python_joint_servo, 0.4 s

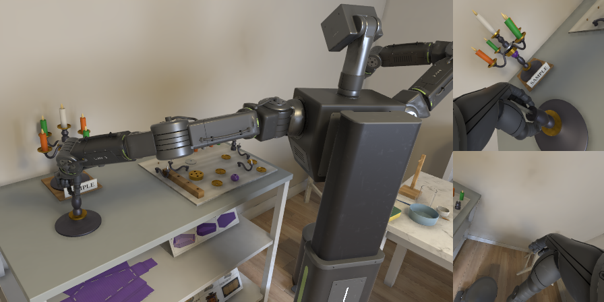R joints -9 128 15 118 99 -47 46, 482 -299 1184, 0 0 -100, 100 0 0, 81, tips 13 -10 103, 18 89 104, 3 90 105, -11 90 102, -24 88 86. L joints 95 112 -117 56 130 -44 -51, 195 777 935, -2 -1 -100, -92 -39 2, 26, tips 15 -20 104, 21 -59 106, 4 -58 105, -8 -35 49, -19 -34 44. Torso joints 769. Base. Camera -803 595 1543, 87 -25 -42, -24 -97 9
right.servo_j([-0.165, 2.233, 0.270, 2.068, 1.722, -0.812, 0.800])
right.gripper.move(0.081)
right.move_thumb(0.013, -0.010, 0.103)
right.move_index(0.018, 0.089, 0.104)
right.move_middle(0.003, 0.090, 0.105)
right.move_ring(-0.011, 0.090, 0.102)
right.move_little(-0.024, 0.088, 0.086)
left.servo_j([1.667, 1.961, -2.045, 0.983, 2.264, -0.766, -0.889])
left.gripper.move(0.026)
left.move_thumb(0.015, -0.020, 0.104)
left.move_index(0.021, -0.059, 0.106)
left.move_middle(0.004, -0.058, 0.105)
left.move_ring(-0.008, -0.035, 0.049)
left.move_little(-0.019, -0.034, 0.044)
torso.move(0.769)
base.move(0.000, 0.000, 0.000)

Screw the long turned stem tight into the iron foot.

right.servo_j([-0.167, 2.234, 0.272, 2.066, 1.723, -0.812, 0.799])
left.servo_j([0.808, 1.968, -1.676, 1.345, 1.657, -0.291, 0.647])
left.gripper.move(0.028)
left.move_thumb(0.015, -0.018, 0.104)
left.move_index(0.021, -0.060, 0.106)
left.move_middle(0.005, -0.059, 0.105)
left.move_little(-0.018, -0.034, 0.044)
